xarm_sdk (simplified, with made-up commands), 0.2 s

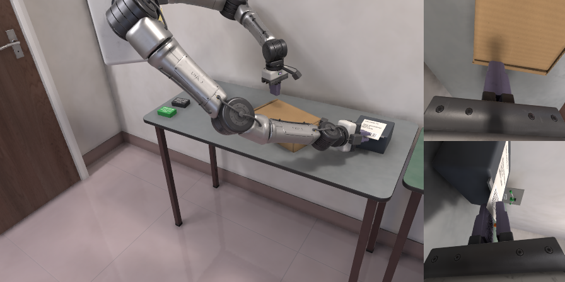R 725 -220 81, 91 30 -30, 22 26 94, 9. L 490 79 133, 3 2 -100, -85 -52 -4, 0. Camera 197 -1150 753, 1 83 -56, 99 -7 -9
right.set_servo_cartesian([725.1, -220.5, 81.2, 107.4, 9.5, 111.5])
right.set_gripper_position(82)
left.set_servo_cartesian([490.5, 78.5, 133.2, -178.0, 0.1, -58.6])
left.set_gripper_position(0)

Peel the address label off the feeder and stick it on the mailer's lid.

right.set_servo_cartesian([727.2, -220.2, 84.1, 107.6, 9.6, 111.3])
right.set_gripper_position(86)
left.set_servo_cartesian([490.9, 78.1, 133.3, -178.0, 0.0, -58.6])
left.set_gripper_position(2)
